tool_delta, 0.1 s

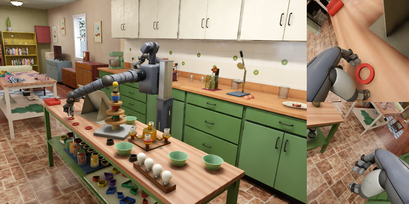R -186 342 2576, 0 100 0, -91 0 41, 25, tips 15 27 125, 24 66 125, 6 67 125, -10 41 66, -22 39 59. L -679 629 1838, 0 100 0, 59 0 -81, 66, tips 15 -6 124, 24 -87 125, 6 -88 125, -10 -40 66, -21 -39 60. Base. Camera 663, 1 26 97, 100 -3 0

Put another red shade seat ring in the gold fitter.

R500500500500500500499t500500500i500500500m500500500r500500500l500500500 L502490511500500500493t500495500i500505500m500504500r500500500l500500500
